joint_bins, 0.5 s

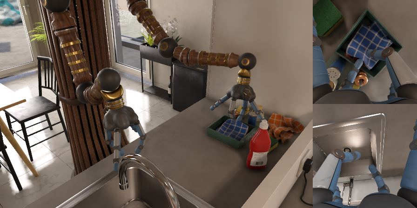R joints 5 15 17 111 0 -110 -51, 644 -422 1049, 26 -2 -96, 84 49 22, 41, tips 0 -30 179, 146 0 158, 0 30 179, -146 0 158. L joints -19 48 35 52 -10 -93 73, 855 115 985, 5 -26 -96, -18 -95 25, 24, tips 0 22 179, 146 0 158, 0 -22 179, -146 0 157. Torso joints 563. Base. Camera 1223 -991 1686, -54 69 -48, 80 60 -3

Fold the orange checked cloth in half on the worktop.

128 128 128 128 128 128 128 53 128 128 128 128 128 128 128 128 128 128 128 128 124 129 127 141 128 116 130 32 128 128 128 128 128 128 128 128 128 128 128 128 128 128 128 128
